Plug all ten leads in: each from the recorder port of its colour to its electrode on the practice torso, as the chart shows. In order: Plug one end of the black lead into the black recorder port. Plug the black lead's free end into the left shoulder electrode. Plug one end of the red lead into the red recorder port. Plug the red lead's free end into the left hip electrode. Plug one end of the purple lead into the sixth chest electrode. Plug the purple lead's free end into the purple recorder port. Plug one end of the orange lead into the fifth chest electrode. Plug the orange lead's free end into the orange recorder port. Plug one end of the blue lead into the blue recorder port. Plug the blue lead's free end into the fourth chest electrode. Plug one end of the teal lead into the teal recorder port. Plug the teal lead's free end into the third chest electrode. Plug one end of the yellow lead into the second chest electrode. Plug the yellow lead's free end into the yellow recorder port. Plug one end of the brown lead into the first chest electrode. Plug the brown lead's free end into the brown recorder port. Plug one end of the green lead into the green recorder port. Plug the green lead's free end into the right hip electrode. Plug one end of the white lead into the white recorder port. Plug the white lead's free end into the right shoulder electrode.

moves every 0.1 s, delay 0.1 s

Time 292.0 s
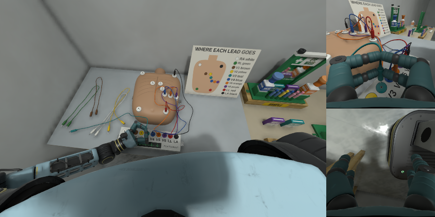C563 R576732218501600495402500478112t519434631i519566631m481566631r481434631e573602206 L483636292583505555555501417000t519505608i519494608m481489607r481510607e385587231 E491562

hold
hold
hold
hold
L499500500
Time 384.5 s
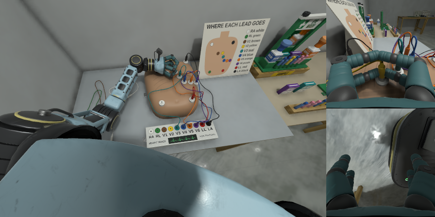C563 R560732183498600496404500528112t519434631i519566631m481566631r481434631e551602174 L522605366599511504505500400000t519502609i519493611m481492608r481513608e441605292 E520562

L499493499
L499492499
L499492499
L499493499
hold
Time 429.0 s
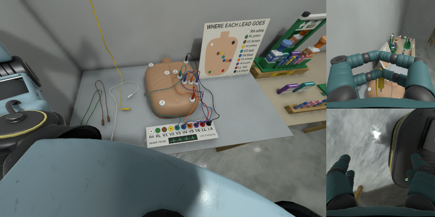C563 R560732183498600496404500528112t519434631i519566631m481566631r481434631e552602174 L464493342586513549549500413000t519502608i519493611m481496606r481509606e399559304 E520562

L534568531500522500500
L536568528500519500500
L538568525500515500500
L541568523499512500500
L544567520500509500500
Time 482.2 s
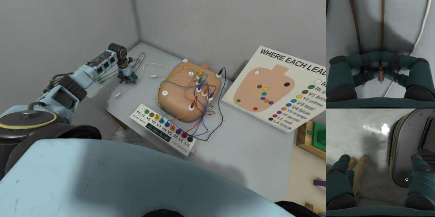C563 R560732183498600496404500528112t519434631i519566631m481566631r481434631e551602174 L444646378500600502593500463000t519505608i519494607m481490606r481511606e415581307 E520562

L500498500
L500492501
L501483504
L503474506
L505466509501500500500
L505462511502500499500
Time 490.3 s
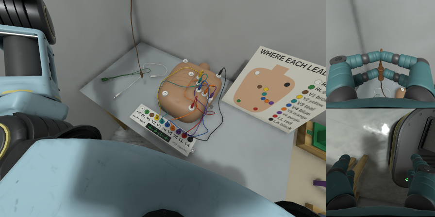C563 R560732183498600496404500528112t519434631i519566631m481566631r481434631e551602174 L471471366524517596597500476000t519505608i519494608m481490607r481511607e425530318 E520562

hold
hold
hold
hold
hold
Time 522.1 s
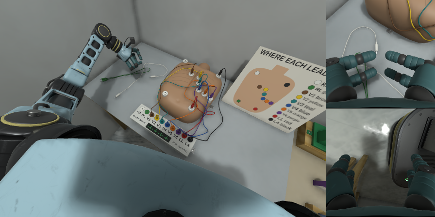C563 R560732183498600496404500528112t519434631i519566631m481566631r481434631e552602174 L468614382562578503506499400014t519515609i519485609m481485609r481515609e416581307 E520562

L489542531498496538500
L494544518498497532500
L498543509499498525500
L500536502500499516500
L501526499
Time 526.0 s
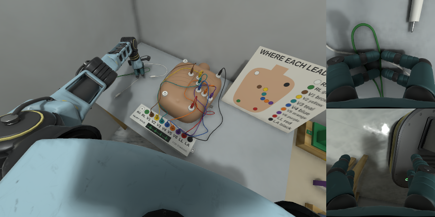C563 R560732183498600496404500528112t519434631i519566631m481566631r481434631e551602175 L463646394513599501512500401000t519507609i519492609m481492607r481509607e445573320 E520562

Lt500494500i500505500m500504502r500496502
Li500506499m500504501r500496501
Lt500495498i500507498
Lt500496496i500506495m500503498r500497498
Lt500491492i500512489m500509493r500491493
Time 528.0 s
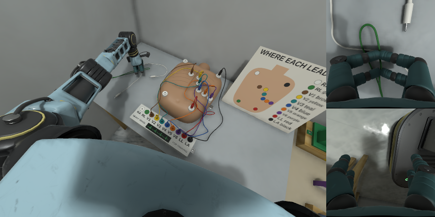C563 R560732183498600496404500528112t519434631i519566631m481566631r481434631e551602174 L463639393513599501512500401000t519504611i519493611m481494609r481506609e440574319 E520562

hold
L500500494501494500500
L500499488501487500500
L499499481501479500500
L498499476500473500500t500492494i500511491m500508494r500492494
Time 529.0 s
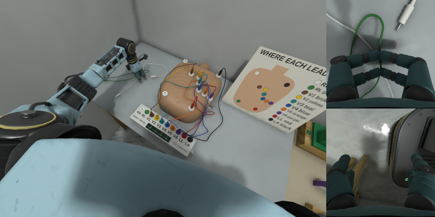C563 R560732183498600496404500528112t519434631i519566631m481566631r481434631e552602174 L462640381511599509560501420000t519504610i519493611m481494609r481506609e423584309 E520562

L495499460499457500500
L494500461499457500500
L495500462499458500500
L494500464500461500500
L494500466500465500500e483504481
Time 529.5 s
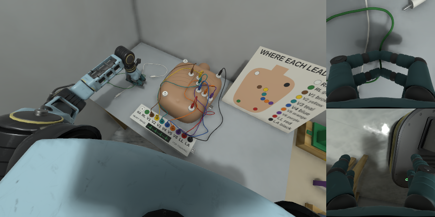C563 R560732183498600496404500528112t519434631i519566631m481566631r481434631e552602175 L460640367505599513593500464000t519503610i519493611m481495609r481505609e413588299 E520562

L495500470499470500500
L496500475499475500500
L498500483499483500500
hold
Lt500489491i500517486m500513489r500487489
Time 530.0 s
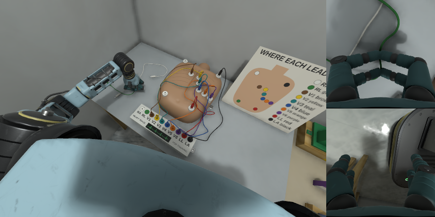C563 R560732183498600496404500528112t519434631i519566631m481566631r481434631e552602175 L458640357500599514600500499000t519503610i519493611m481495609r481505609e407590293 E520562

Lt500492493i500513490m500509493r500491493
Lt500493495i500510493m500507495r500493495
hold
hold
Li500511492
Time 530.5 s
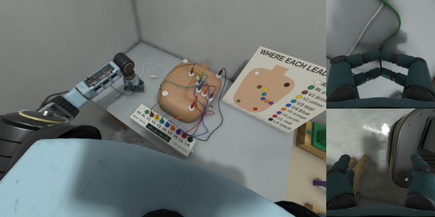C563 R560732183498600496404500528112t519434631i519566631m481566631r481434631e552602175 L458640356500599514600500501000t519504611i519493611m481494609r481506609e407590292 E520562

L500500500
L500503500
L500507500
L500510499
L500511499i500510492
L500508499t500498496i500505494m500503496r500498496
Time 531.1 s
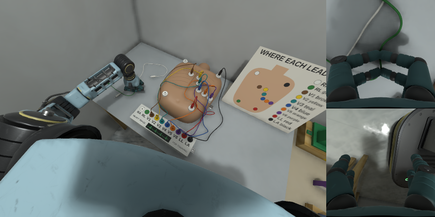C563 R560732183498600496404500528112t519434631i519566631m481566631r481434631e552602175 L458642356500599514600500501000t519504611i519493611m481494609r481506609e407591292 E520562

Lt500507498i500496497m500494499r500506499
Lt500512498i500490498m500489500r500511500
Lt500513500i500489500m500488501r500512501
Lr500508501
Lm500496500
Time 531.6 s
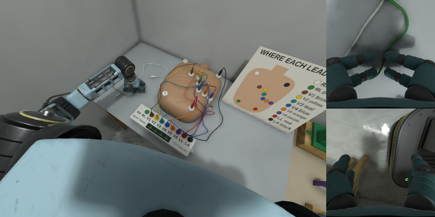C563 R560732183498600496404500528112t519434631i519566631m481566631r481434631e552602175 L458643356500599514600500501015t519516609i519485609m481484609r481516609e408591292 E520562

hold
hold
L500493499
L500485499
L500475500
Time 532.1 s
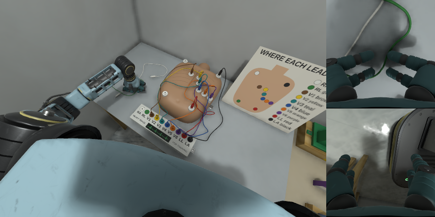C563 R560732183498600496404500528112t519434631i519566631m481566631r481434631e552602175 L458643356500599514600500501020t519518609i519482609m481482609r481518609e408591292 E520562

L500469500
L501474500
hold
hold
L500497499
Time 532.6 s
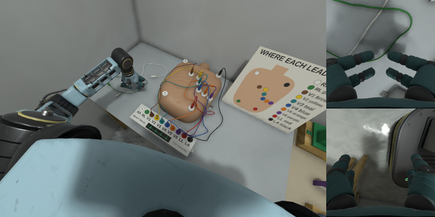C563 R560732183498600496404500528112t519434631i519566631m481566631r481434631e552602175 L458634356500599514600500501020t519518609i519482609m481482609r481518609e407589293 E520562

hold
hold
L499500500500504500500
L497500500500510500500
L491500502499519500500
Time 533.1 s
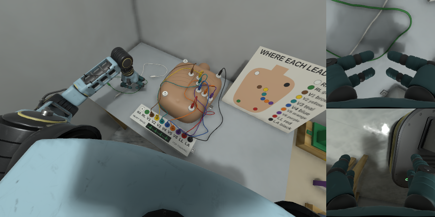C563 R560732183498600496404500528112t519434631i519566631m481566631r481434631e552602175 L458633356500599514600500499020t519518609i519482609m481482609r481518609e407589293 E520562

L483499503498527500500
L473499505498534500500
L465499507498539501500
L460499508498542501500
L458499509497543502500
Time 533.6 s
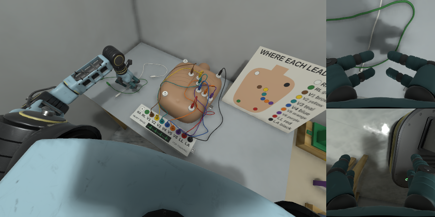C563 R560732183498600496404500528112t519434631i519566631m481566631r481434631e552602175 L450634358504599510592500461020t519518609i519482609m481482609r481518609e401584292 E520562

L459499509498543502500
L462499508498543502500
L465499507499543502500
L468499506499544502500
L471499506499544502500
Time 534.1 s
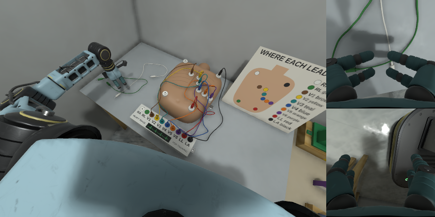C563 R560732183498600496404500528112t519434631i519566631m481566631r481434631e552602175 L435634361506600504556500417021t519518609i519482609m481482609r481518609e396577291 E520562

L473499506500544502500
L475500505500544502500
L476500505500544502500
L477501504500544503500
L478503504501543503500
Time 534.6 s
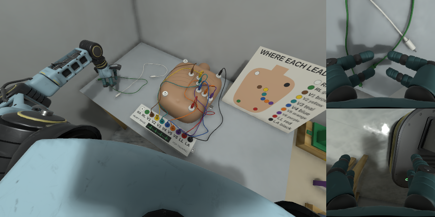C563 R560732183498600496404500528112t519434631i519566631m481566631r481434631e552602175 L424634363505600500501500400021t519518609i519482609m481482609r481518609e394573292 E520562

L481504504501542502500
L483505503501541502500
L488505502501537502500
L492506501501532502500
L496505500501523501500
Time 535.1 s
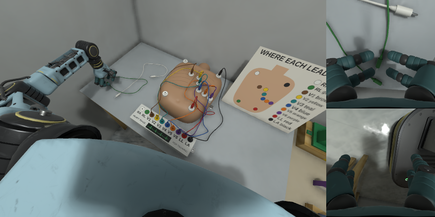C563 R560732183499600496404500528112t519434631i519566631m481566631r481434631e552602175 L417636365503600499449500414021t519518609i519482609m481482609r481518609e394572293 E520562

L499504500500516501500
hold
hold
hold
L501500499
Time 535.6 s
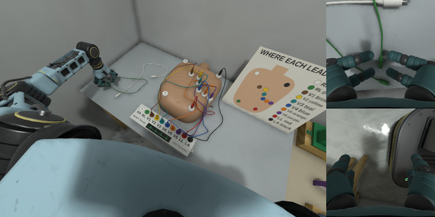C563 R560732183498600496404500528112t519434631i519566631m481566631r481434631e552602175 L417637365501600499434500425021t519518609i519482609m481482609r481518609e395572293 E520562

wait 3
L500504499501502500500
L499508499501504500500
L499515499501505500500
L499518499500505500500
L500519499
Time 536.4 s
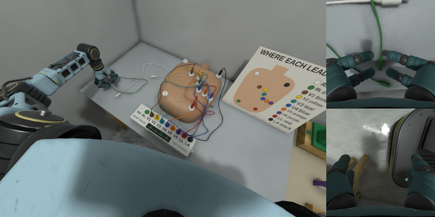C563 R560732183498600496404500528112t519434631i519566631m481566631r481434631e552602175 L416639365501600499432500427021t519518609i519482609m481482609r481518609e395573293 E520562

L500517499
L500515499
L501513499
hold
L501505499
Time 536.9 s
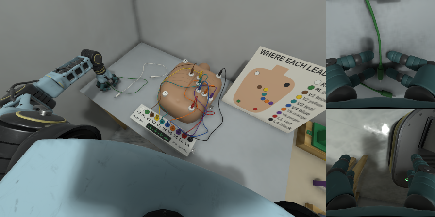C563 R560732183499600496404500528112t519434631i519566631m481566631r481434631e552602175 L416646365502600499430500429020t519518609i519482609m481482609r481518609e396576293 E520562

hold
Lt500495500i500505500m500504501r500496501
hold
Lm500504501r500496501
Lt500496501i500505501m500504501r500496501
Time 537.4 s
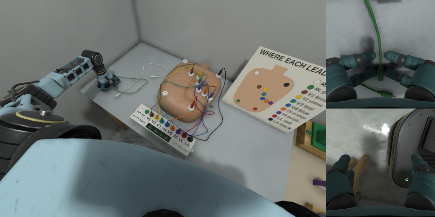C563 R560732183498600496404500528112t519434631i519566631m481566631r481434631e552602175 L416646365501600499430501429012t519514608i519486609m481485608r481514608e396576293 E520562

Lt500496501i500504501m500504501r500496501
Lt500496501i500504501m500502501r500501501
Lt500495501i500505501m500499501
Lt500495500i500505500
Lt500495500i500505500
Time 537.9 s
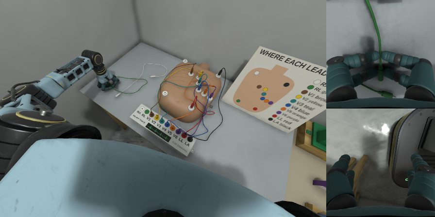C563 R560732183498600496404500528112t519434631i519566631m481566631r481434631e551602175 L416646365501600500430501429000t519508609i519492609m481488608r481513608e396576293 E520562

Lt500495500i500505500
Lt500500499i500501499m500500501
Lt500496496i500507495m500507496r500493496
Lt500492493i500513490m500513491r500487492
Lt500490492i500516487m500516489r500484489
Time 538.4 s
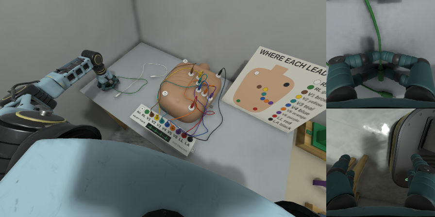C563 R560732183498600496404500528112t519434631i519566631m481566631r481434631e551602175 L416646365502600499430501429000t519506608i519493608m481489608r481512607e396576293 E520562

Lr500486490
Lm500514490
hold
hold
L500495499
L500484499
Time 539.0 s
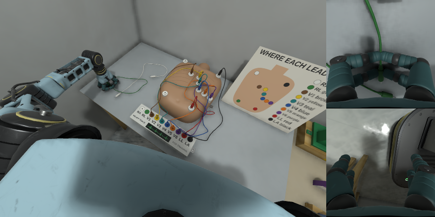C563 R560732183498600496404500528112t519434631i519566631m481566631r481434631e552602175 L416647365501600500430501429000t519505608i519494608m481490607r481511607e396576293 E520562

L500466499
L502447498499500499500
L507433495496500496500
L512424491493500494500
L518420487491500491500
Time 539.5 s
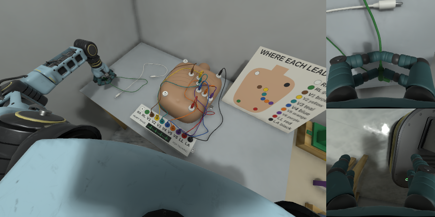C563 R560732183499600496404500528112t519434631i519566631m481566631r481434631e552602175 L417631364503600498430501429000t519505608i519494608m481490607r481511607e394571292 E520562

L522420482489500490500
L526421479488499488500e499483506
L528422476488496487500e500483508
L531424474487492486500e501485507
L533426471486487484500
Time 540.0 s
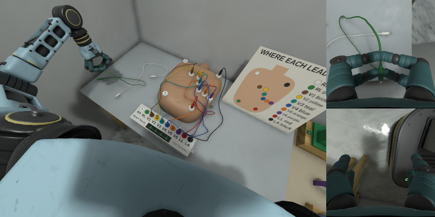C563 R560732183499600496404500528112t519434631i519566631m481566631r481434631e552602174 L426601357517597485432501427000t519505608i519494608m481490607r481511607e392563294 E520562

L536431470485482481500
L537439470483479477500
L540459474481481471500
L544480479479486465500
L553501482479492462500
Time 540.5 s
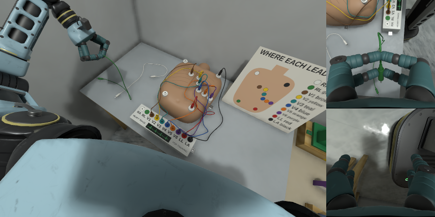C563 R560732183498600496404500528112t519434631i519566631m481566631r481434631e552602175 L441579346547584475451501413000t519505608i519494608m481490607r481511607e391559294 E520562

L562516482479496461500
L568527478480498462500e506538491
L569533472482498464500
L565537463484498466500
L559539454486498469500
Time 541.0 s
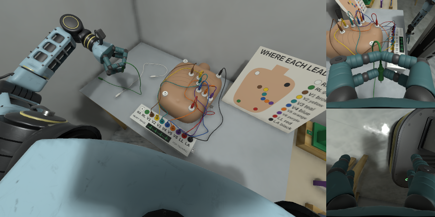C563 R560732183498600496404500528112t519434631i519566631m481566631r481434631e552602174 L465585338580544460455501411000t519505608i519495608m481490607r481511607e392569290 E520562

L550542446487498473500
L541545441489498477500
L529547445491498482500
L518548452494498486500
L508545466
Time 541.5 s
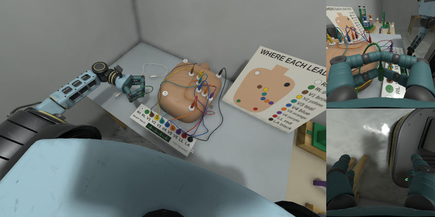C563 R560732183498600496404500528112t519434631i519566631m481566631r481434631e551602174 L482601318590510458457501409000t519505608i519495608m481490607r481511607e394585278 E520562

L503542479498499496500
L500534490e506509493
L500525496
L500515498
hold
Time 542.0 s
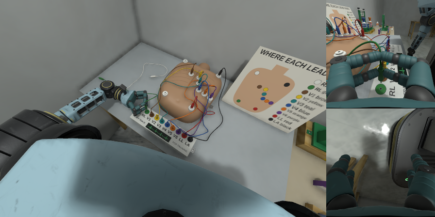C563 R560732183498600496404500528112t519434631i519566631m481566631r481434631e552602175 L483615311591503459459501409000t519505608i519495608m481490607r481511607e396592270 E520562

hold
hold
hold
hold
hold
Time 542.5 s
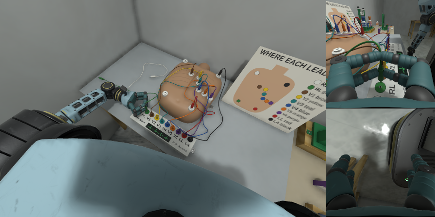C563 R560732183498600496404500528112t519434631i519566631m481566631r481434631e552602175 L483616311591504459459501409000t519505608i519495608m481490607r481511607e397592270 E520562

L501500501
hold
hold
hold
hold
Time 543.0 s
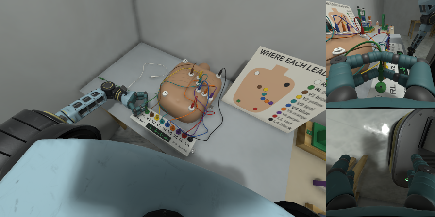C563 R560732183498600496404500528112t519434631i519566631m481566631r481434631e552602175 L483616311591504459459501409000t519505608i519495608m481490607r481511607e397592271 E520562

L500500500
hold
L501502500
L501505499501500500500
L502507499502500501500
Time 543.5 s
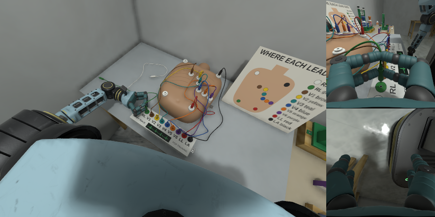C563 R560732183498600496404500528112t519434631i519566631m481566631r481434631e552602175 L483617311591504459459501409000t519505608i519495608m481490607r481511607e397593271 E520562

L501509499
L501509499502500502500
L501508499
L501507500
L501507500
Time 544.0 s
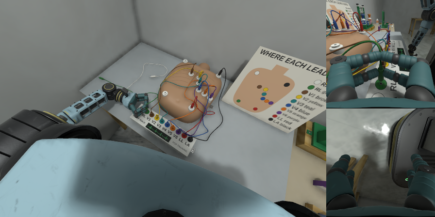C563 R560732183498600496404500528112t519434631i519566631m481566631r481434631e552602175 L484620311591506459459503409000t519505608i519495608m481490607r481511607e398593271 E520562

hold
hold
hold
L500502500
hold
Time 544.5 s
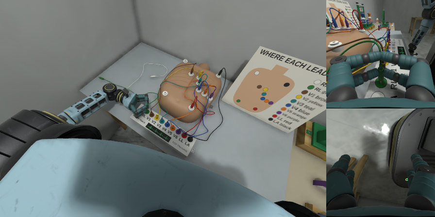C563 R560732183498600496404500528112t519434631i519566631m481566631r481434631e552602175 L484621311591507459459503409000t519505608i519495608m481490607r481511607e398594271 E520562

hold
hold
L500502500
L499504501
L499506501
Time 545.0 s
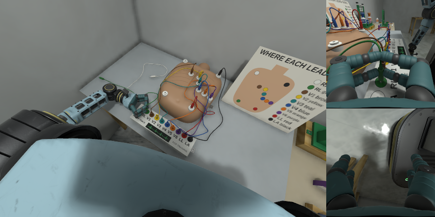C563 R560732183498600496404500528112t519434631i519566631m481566631r481434631e552602175 L484621311591507459459503409000t519505608i519495608m481490607r481511607e398594271 E520562

L499507501
L500508501
L500508501
L500509501
L500509501
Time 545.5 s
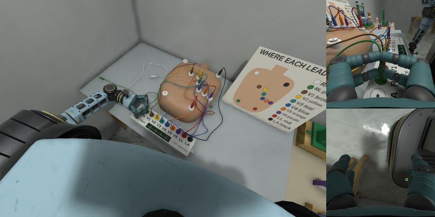C562 R560732183498600496404500528112t519434631i519566631m481566631r481434631e552602175 L483623312591507459458503409000t519505608i519495608m481490607r481511607e399595272 E520562

L500507500
hold
hold
hold
L501502500t500493494i500511490m500512491r500488491
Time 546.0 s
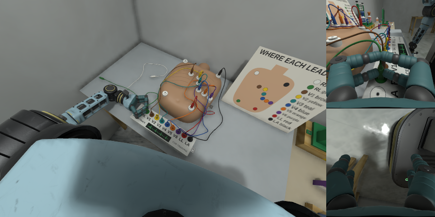C562 R560732183498600496404500528112t519434631i519566631m481566631r481434631e552602175 L483624312591507459458503409000t519505608i519495608m481490607r481511607e399595272 E520562

L501498500499500499500t500501498i500502496m500504496r500495496
Lt500510501i500492501m500495501r500504501
L500498501t500513502i500488502m500492502r500507502
L497498502t500512502i500487502m500492502r500507502
L492498504t500506501i500491501r500506502
